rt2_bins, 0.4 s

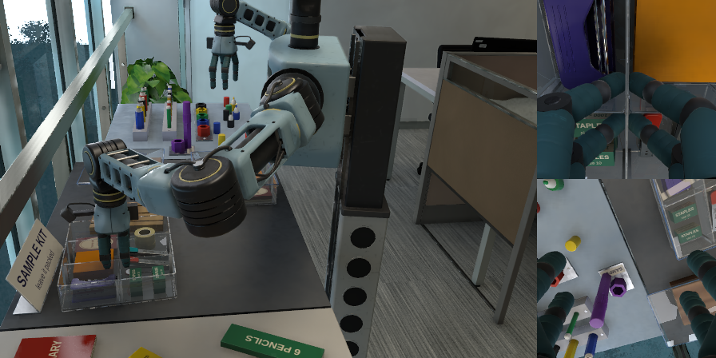R 271 -389 1061, 0 0 -100, 17 98 0, 90, tips 19 -53 131, 19 53 131, -19 53 131, -19 -53 131. L 406 274 854, 0 0 -100, 28 -96 0, 0, tips 19 7 130, 19 -7 130, -19 -6 131, -19 7 131. Base. Camera 84 1127 1451, 3 -91 -42, -100 -5 4

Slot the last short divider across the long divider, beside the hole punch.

0 128 128 128 128 128 128 49 128 128 128 128 128 128 128 128 128 128 128 128 128 128 128 128 128 128 226 128 139 130 128 116 131 128 114 131 128 142 132 128 128 128
